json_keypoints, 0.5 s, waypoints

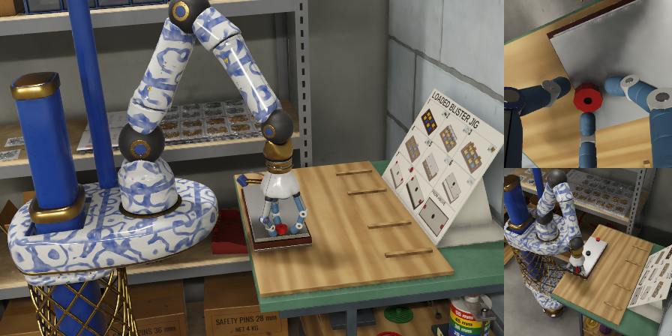R 372 -150 67, -1 0 -100, 78 62 -1, 41, tips 0 -28 147, 25 14 147, -25 14 147. Base. Camera 195 -1430 766, 8 92 -39, 99 -12 -6
{"arm": {"points": [373.5, -150.4, 187.4, 348.3, -169.2, 67.7, 396.1, -131.3, 67.2], "thumb": [0.0, -28.3, 146.5], "index": [24.5, 14.0, 146.7], "middle": [-25.1, 14.2, 146.7]}, "base": [0.0, 0.0, 0.000]}

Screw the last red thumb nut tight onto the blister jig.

{"arm": {"points": [372.5, -150.6, 187.8, 377.7, -180.3, 67.7, 366.9, -120.5, 67.8], "thumb": [0.0, -28.6, 146.6], "index": [24.5, 13.9, 146.8], "middle": [-25.1, 14.0, 147.0]}}
